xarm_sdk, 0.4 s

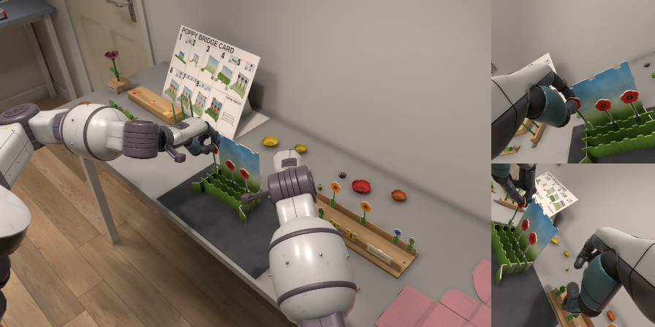R 813 88 157, 29 23 -93, 51 78 35, 18, tips 24 32 133, 25 85 135, 9 55 92. L 703 332 153, 35 11 -93, -82 -44 -37, 0, tips 29 -76 142, 31 -90 156, 8 -54 93. Base. Camera 322 -577 922, 37 67 -64, 85 -52 -4
right.set_servo_cartesian([812.7, 87.5, 156.8, 159.1, 5.9, 144.4])
right.set_gripper_position(126)
right.move_thumb(24.0, 31.5, 132.8)
right.move_index(25.4, 84.5, 135.3)
right.move_middle(8.7, 54.5, 92.5)
left.set_servo_cartesian([703.3, 332.2, 152.5, -158.5, -3.7, -63.2])
left.set_gripper_position(0)
left.move_thumb(28.5, -76.1, 141.6)
left.move_index(30.6, -90.4, 156.0)
left.move_middle(8.4, -54.3, 92.9)
base.move(0.0, 0.0, 0.0)

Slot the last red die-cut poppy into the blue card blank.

right.set_servo_cartesian([814.1, 87.6, 147.9, 158.0, -0.1, 138.3])
right.set_gripper_position(127)
right.move_thumb(23.9, 31.4, 132.8)
right.move_index(25.1, 84.9, 135.4)
right.move_middle(8.7, 54.5, 92.1)
left.set_servo_cartesian([715.1, 335.4, 137.6, -158.3, -3.8, -63.2])
left.move_thumb(29.7, -79.3, 139.4)
left.move_index(30.2, -86.8, 155.2)
left.move_middle(8.4, -54.2, 92.9)
base.move(0.1, 0.1, 0.0)
